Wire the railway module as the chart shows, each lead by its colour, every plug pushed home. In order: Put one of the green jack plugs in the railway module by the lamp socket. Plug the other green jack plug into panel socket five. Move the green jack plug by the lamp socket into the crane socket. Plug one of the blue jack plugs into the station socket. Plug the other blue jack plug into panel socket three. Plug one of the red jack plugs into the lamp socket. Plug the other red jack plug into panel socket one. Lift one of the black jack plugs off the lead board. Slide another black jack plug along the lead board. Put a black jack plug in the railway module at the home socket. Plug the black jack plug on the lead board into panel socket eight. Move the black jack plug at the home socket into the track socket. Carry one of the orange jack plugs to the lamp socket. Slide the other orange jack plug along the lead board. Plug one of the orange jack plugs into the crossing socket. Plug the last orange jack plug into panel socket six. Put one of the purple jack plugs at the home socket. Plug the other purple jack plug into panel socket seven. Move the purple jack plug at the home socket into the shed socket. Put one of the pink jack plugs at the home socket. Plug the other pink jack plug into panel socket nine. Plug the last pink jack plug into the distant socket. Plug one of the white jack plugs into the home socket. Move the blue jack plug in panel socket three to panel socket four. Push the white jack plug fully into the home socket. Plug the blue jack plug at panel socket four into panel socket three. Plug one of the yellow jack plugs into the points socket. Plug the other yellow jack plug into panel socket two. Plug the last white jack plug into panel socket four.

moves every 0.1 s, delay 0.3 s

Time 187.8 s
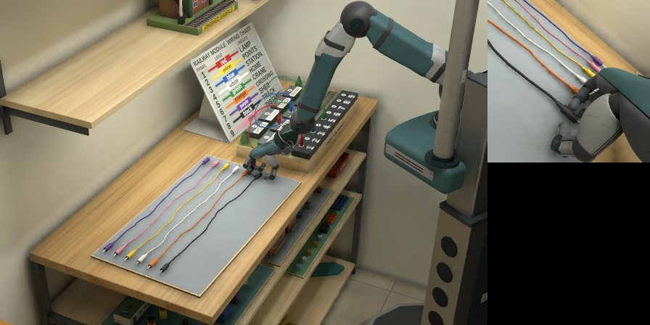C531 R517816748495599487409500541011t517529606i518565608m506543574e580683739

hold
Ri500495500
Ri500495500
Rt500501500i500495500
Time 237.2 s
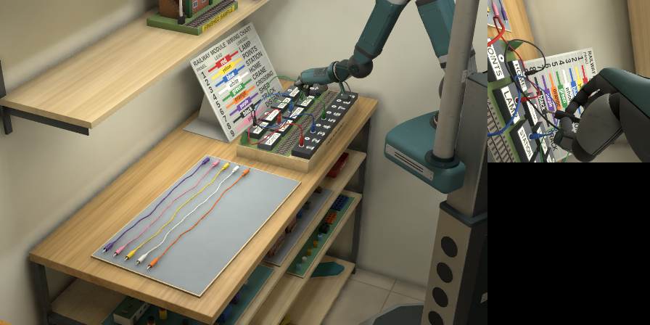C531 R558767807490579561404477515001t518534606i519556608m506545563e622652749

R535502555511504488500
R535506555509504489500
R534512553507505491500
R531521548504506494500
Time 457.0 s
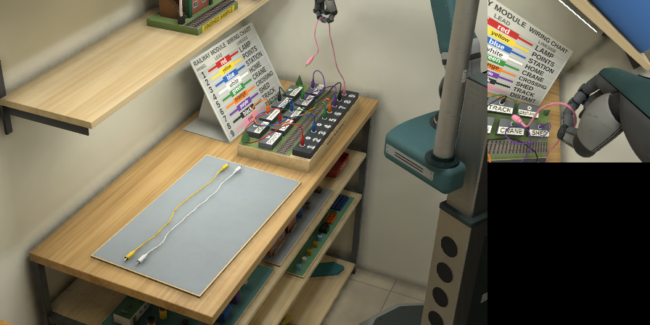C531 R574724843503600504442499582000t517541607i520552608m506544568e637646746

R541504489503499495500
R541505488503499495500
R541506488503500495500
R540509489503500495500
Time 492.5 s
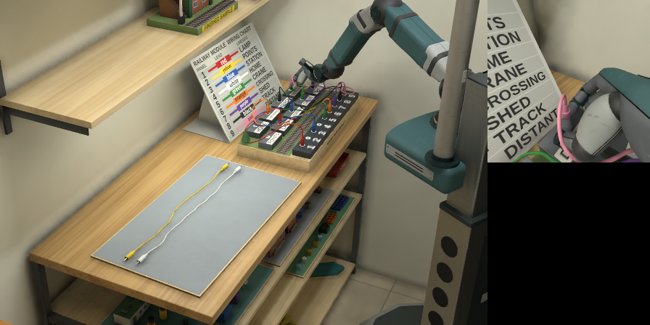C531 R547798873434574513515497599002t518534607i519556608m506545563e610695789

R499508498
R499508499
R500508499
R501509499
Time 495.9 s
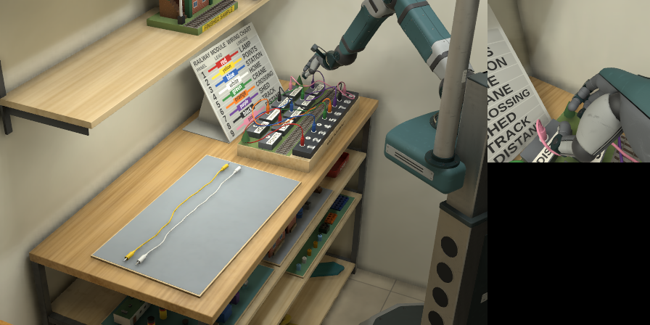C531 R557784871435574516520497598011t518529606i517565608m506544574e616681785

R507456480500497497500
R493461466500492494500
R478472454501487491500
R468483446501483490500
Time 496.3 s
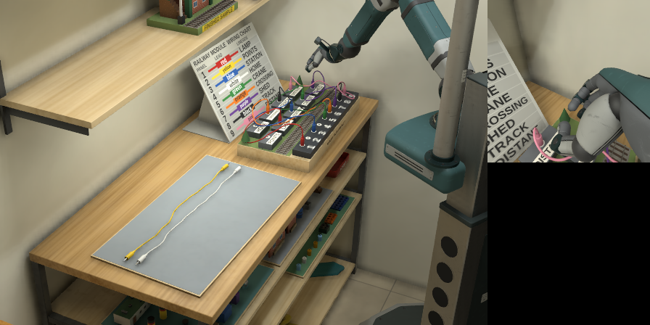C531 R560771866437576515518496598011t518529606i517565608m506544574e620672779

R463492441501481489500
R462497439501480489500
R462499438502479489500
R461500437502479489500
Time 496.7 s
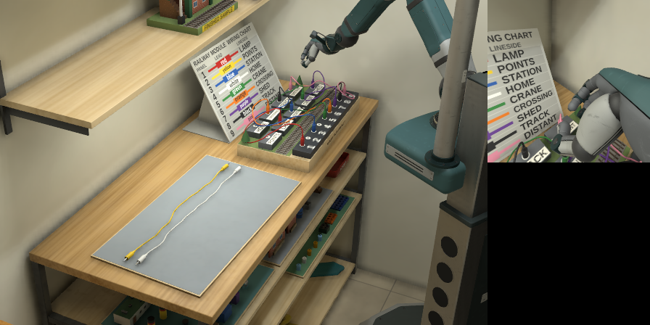C531 R549765844446584503494493600011t518529606i517565608m506544574e619662767

R461500437502478489500
R461500438503478490500
R461501438503477490500
R461504437503477491500
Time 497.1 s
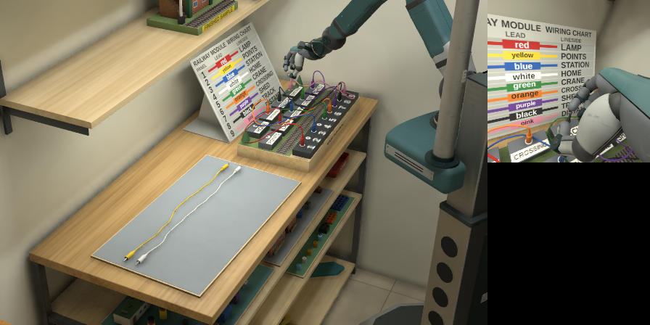C531 R534765819461592492463493593011t518529606i517565608m506544574e615658757

R461509437504477491500
R462515438504477492500
R464523440504478492500
R465529442504479493500
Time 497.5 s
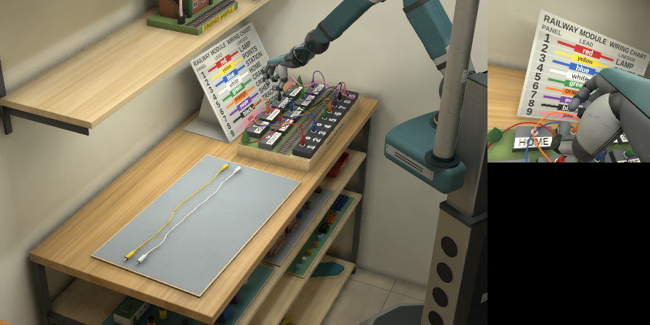C531 R522766798475596487438495578011t518529606i517565608m506544574e609658749

R468536447504481494500
R472541452503483495500
R479544463502488497500
R486545473501492498500
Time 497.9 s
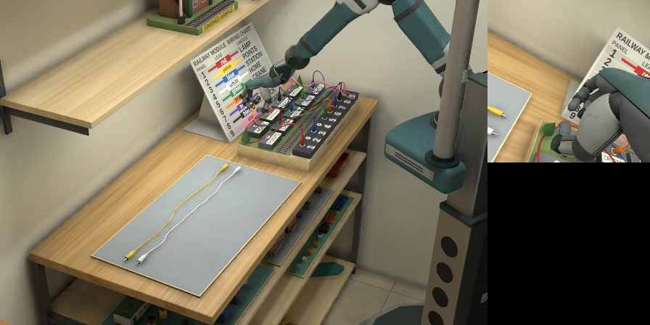C531 R509778776490599488418498557011t518529606i517565608m506544574e598665745

R491545482501495500500
R495543487
R497528492500499501500
R499511496
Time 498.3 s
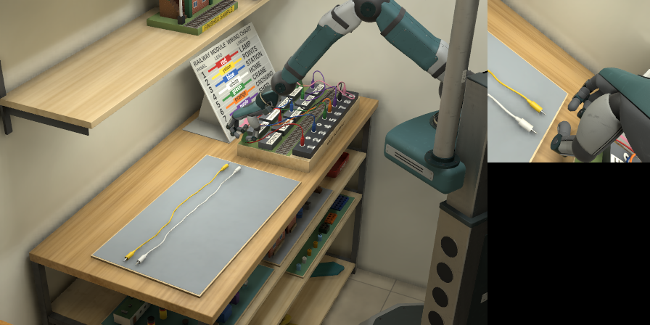C531 R502796764495599489411500545011t518529606i517565608m506544574e586676743

hold
R501500500
R500501500
R498508495499500500500
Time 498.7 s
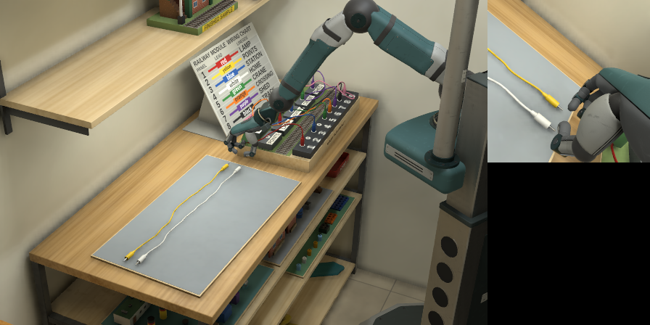C531 R502803762494599489410499544011t518529606i517565608m506544574e583681743

R496516489
R496519488499499500500
R497518490
R498515494
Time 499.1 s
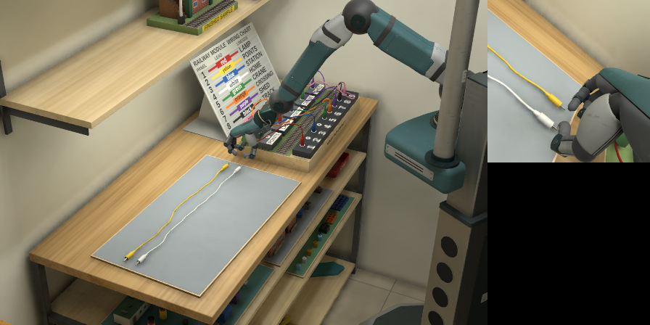C531 R501806760494599488410500544011t518529606i517565608m506544574e581683743

R500514498
R501511499
R502508499
R502504499
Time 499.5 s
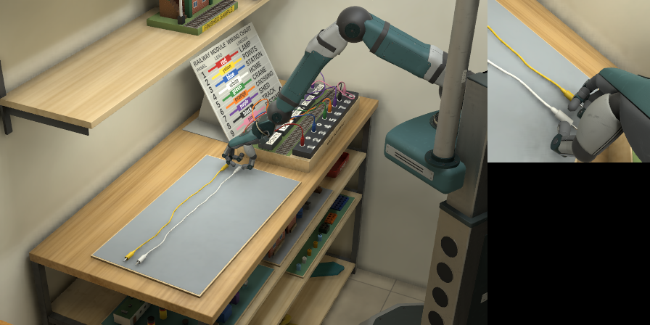C531 R500813758494599488410500543011t518529606i517565608m506544574e578688742

R501501499500500500500
hold
R500500500
Rt500505500i501495500
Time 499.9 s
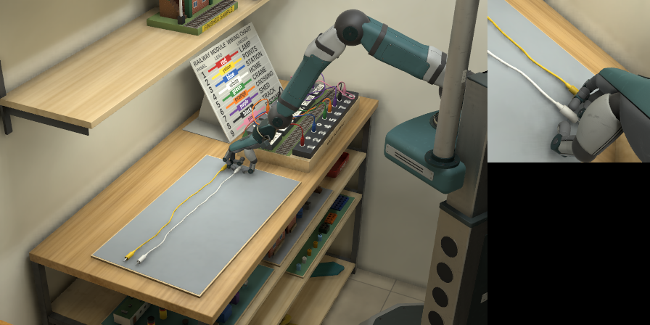C531 R500816757494599488410500543011t518529606i517565608m506544574e577690742

hold
Ri500495500
Ri500495500
Rt500501500i500495500
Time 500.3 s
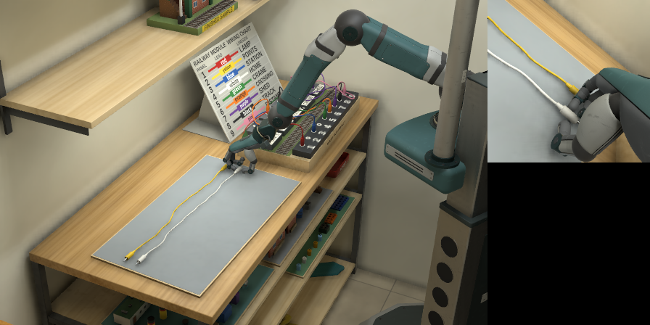C531 R500816757494599488410500543006t518532607i518562608m506544574e577690742

Rt500502500i501495500
Rt500499499i500499499
Rm500500498
R500500500501498500500m500500497
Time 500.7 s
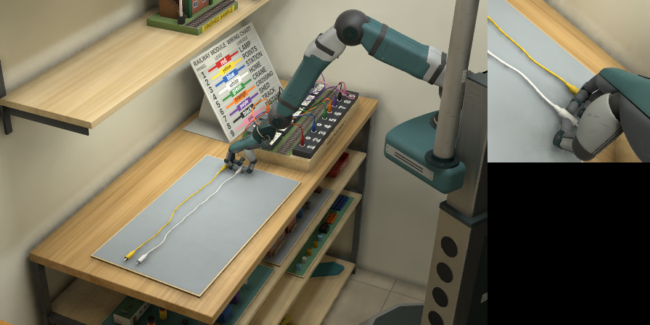C531 R500816757494599488410500543002t518534607i518557608m506544574e577690742

R500500500508489498500t500502500i500498500
R500500500515479496500m500500498
R499500499519474496500
R499500499520473497500
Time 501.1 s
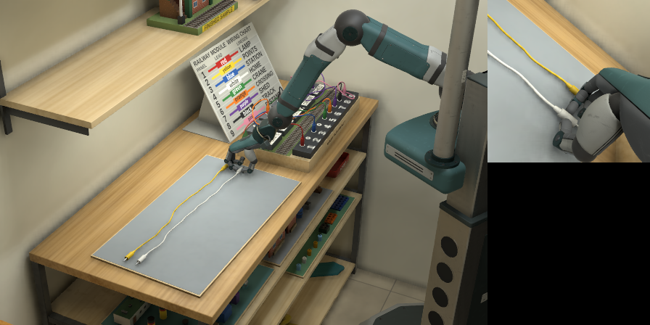C531 R501816757496600492407499537003t517533606i518557607m507544572e577690742

R499501499521473498500
R500501499521473500500
R500501499522474503500
R500501499523475505500
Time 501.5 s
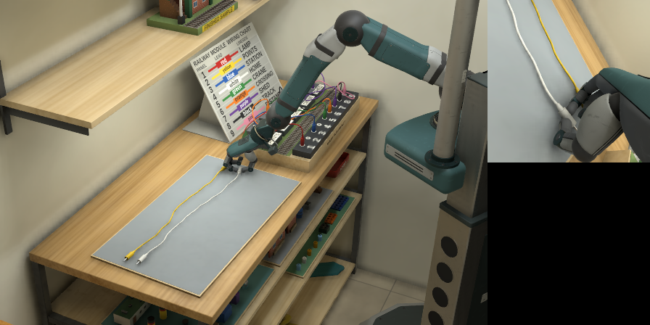C531 R500815758499598519400499500002t518533606i518557608m507544571e577690740

R501501499524477507500
R501502499524479509500
R501502499524481512500
R501502499524484513500
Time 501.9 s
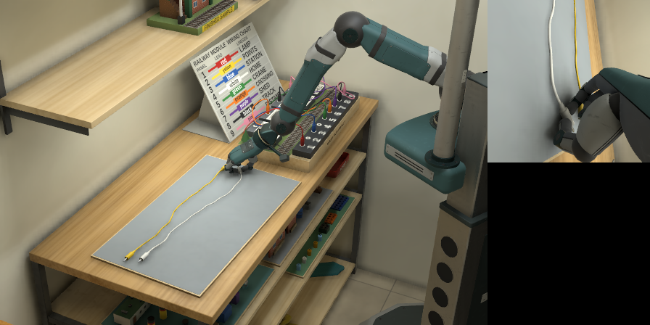C531 R499815759481586547407499464002t517533607i518557608m507544571e576690739

R501502499522487514500
R502501500518491513500
R501501500511495508500
hold
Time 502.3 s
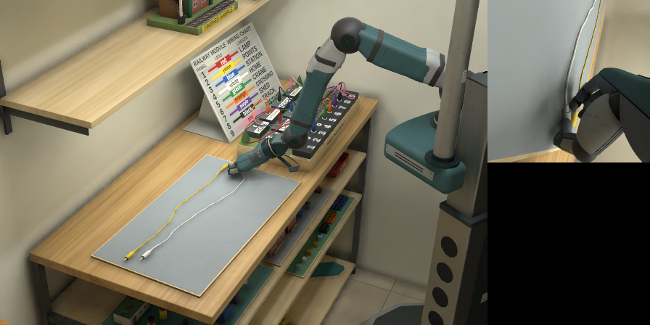C531 R499814759455561565418500443002t517533607i518557608m507544571e574696738

hold
hold
hold
R501495500t501502499i500498499m500500499
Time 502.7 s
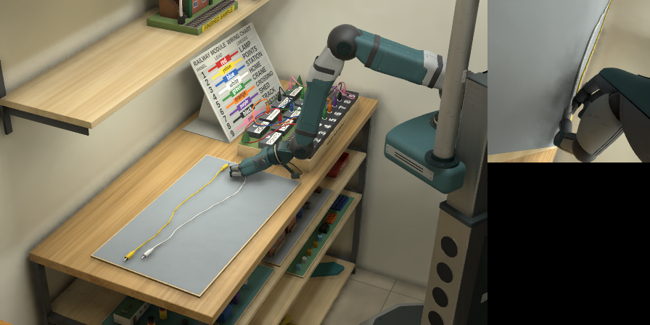C531 R498814759448552568421500439002t517533607i518557608m507544571e572699738

R501489500t501503498i500497498m500500498
R500486500i501497498m500500497
R499485501t501504498i501496498m500500497
R500486501m500500497
R500486500
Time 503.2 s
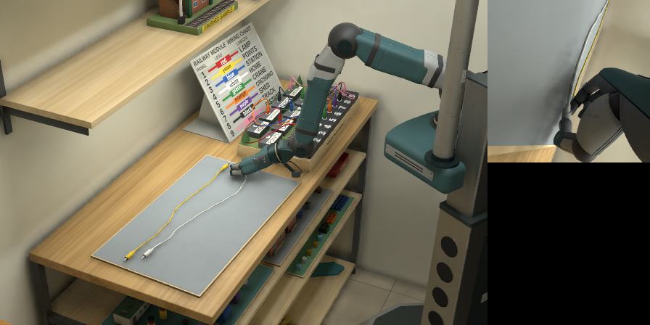C531 R499811759448552568421500439002t518534606i518557608m507544569e574695737

R500491500
hold
hold
hold
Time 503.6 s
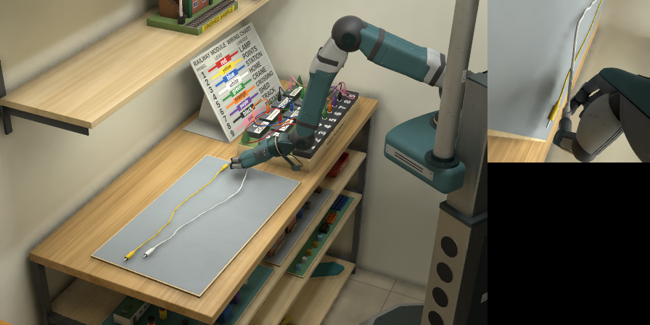C531 R499805759448552568421500439001t518534606i519556608m507544566e575691737

R503491502497502501500
R506482505492505501500
R512476510484510501500
R516476514478515502500
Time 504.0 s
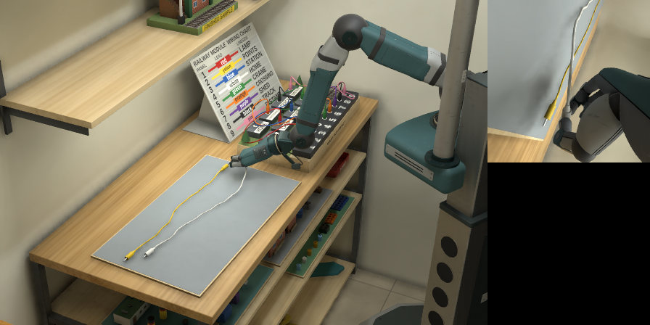C531 R499804759448552568420499440001t518534606i519556608m507544566e576690737

R518476516475517502500m500500499
R518477517475518503500
R518477517475518503500
R518478517475518504500
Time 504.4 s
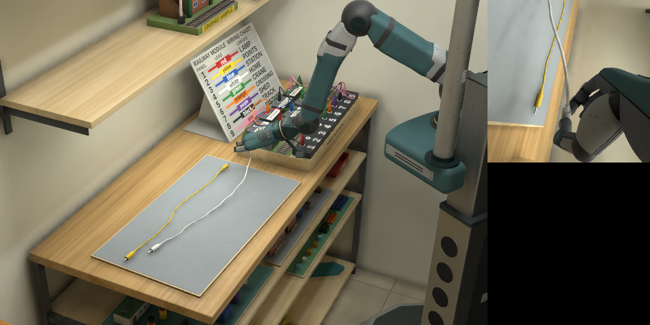C531 R505795764458569559411482458001t518534606i519556608m507544566e583679740

R517478517476519504500
R517479519476519504500
R516479520477519505500
R515480521477520505500
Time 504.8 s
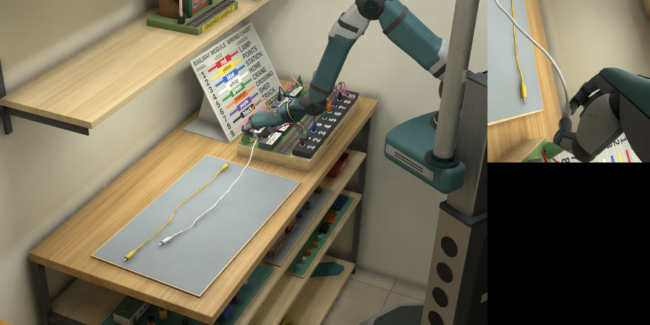C531 R514785770468587538406466497001t518534606i519556608m507544565e592669742

R512483524478520505500
R510486526478521506500
R508490528479521507500
R506493530479521507500
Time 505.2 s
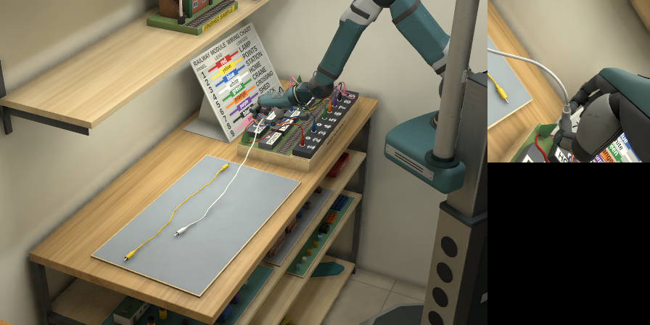C531 R519779777469593520412464530001t518534606i519556608m507544565e601662744

R505496531479521507500
R504497531480521507500
R504498531480521508500
R503499532480522509500
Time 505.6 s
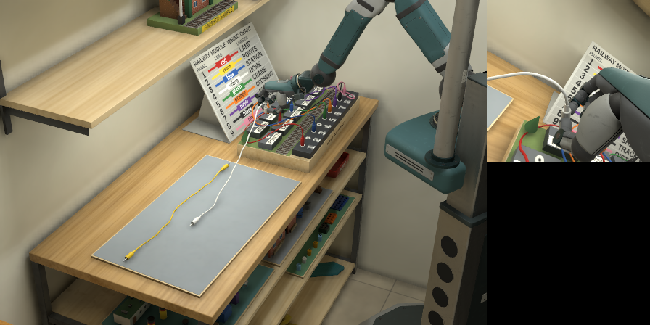C531 R521775788463593501430471565001t518534606i519556608m507544565e604661748

R503502533481522509500
R503505532482521508500
R503512526485517507500
R503519519489513506500
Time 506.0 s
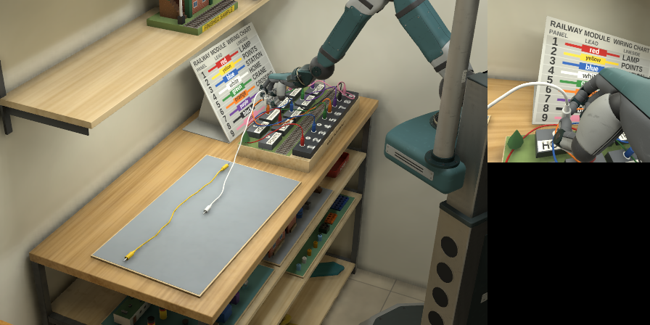C531 R522775800450586488457487589001t518534606i519556608m507544565e605663754

R502526511494507503500
R501526505
R501517502
hold
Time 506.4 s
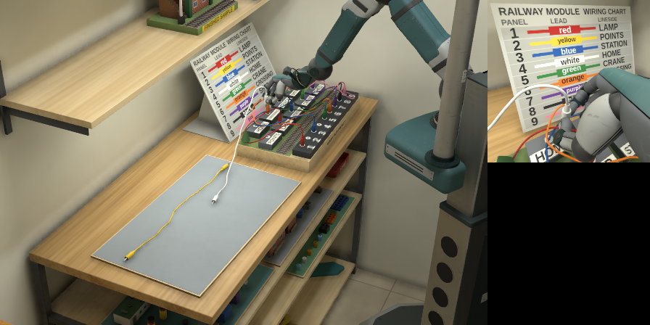C531 R522782807441579485476500597001t518534606i519556608m507544565e601669759

hold
R501500500
hold
R499500499
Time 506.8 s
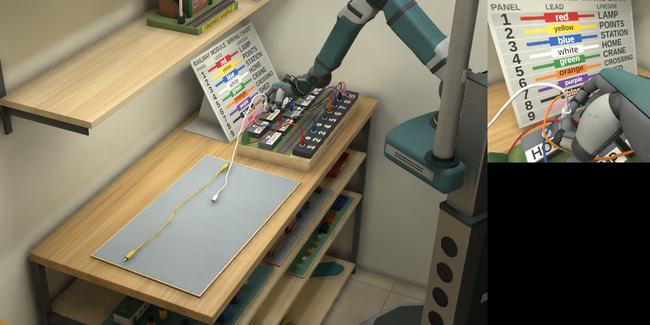C531 R522786808441579485476500597001t518534606i519556608m507544565e599672761

R489500496502497500500
R479501492503494500500
R473502489504493500500
R474504488504494500500
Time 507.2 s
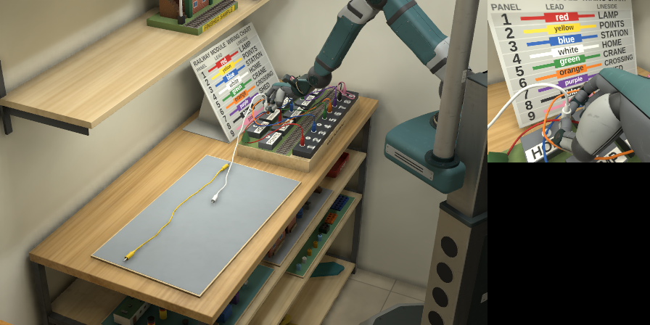C531 R521786807441579485474499597001t518534606i519556608m507544565e599672761

R482509492502496501500
R492515496501498501500
R498516499
R500515499
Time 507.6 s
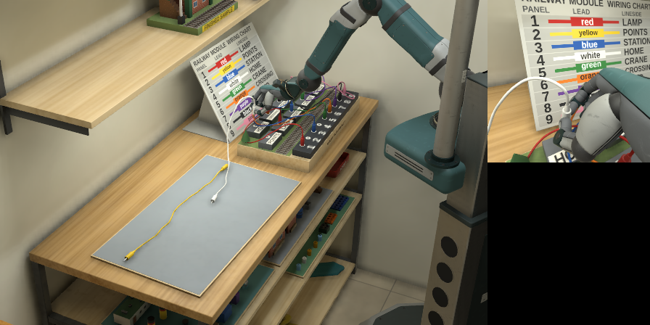C531 R511789803442580483466495594001t518534606i519556608m507544565e594676760

R501512500500500500500
R503508502
R506504504500501500500
R508501504
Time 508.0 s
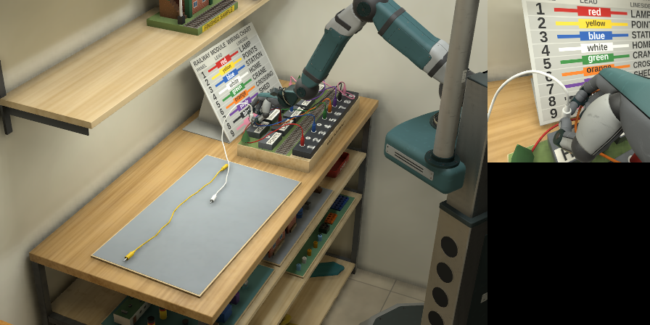C531 R510795803442580484466494594001t518534606i519556608m507544565e591681761

R509500505500502500500
R510500505
R510500505500502500500
R510499505500502500500
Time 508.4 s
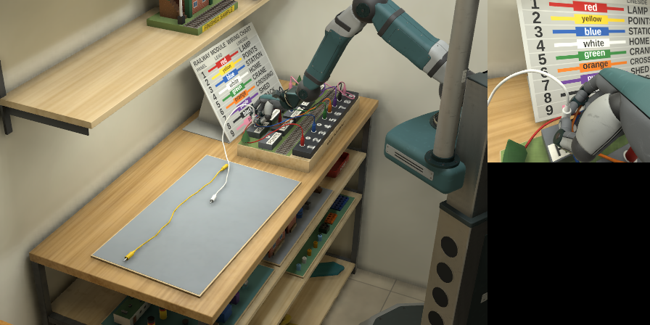C531 R513796804442580485467494594001t518534606i519556608m507544565e592681762

R510500506500502500500
R509499506
R507497504500501500500
R505493502500501500500
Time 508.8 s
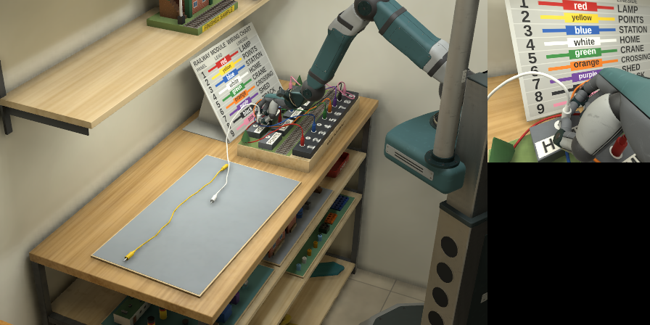C531 R518796807441580486470494595001t518534606i519556608m507544565e593680763

R504489501499501500500
R504485500498502500500
R506481500496503500500
R509481501495504500500
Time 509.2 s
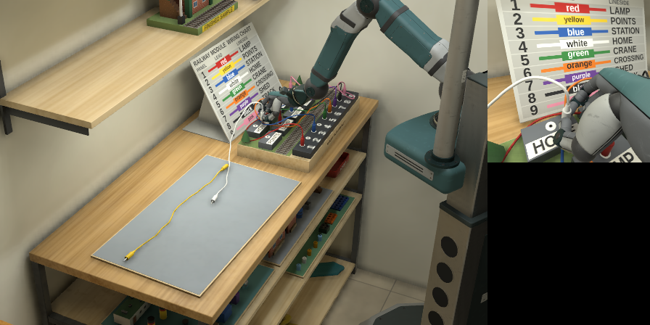C531 R519793808441580487471495596001t518534606i519556608m507544565e595678763

R507488501
hold
hold
hold
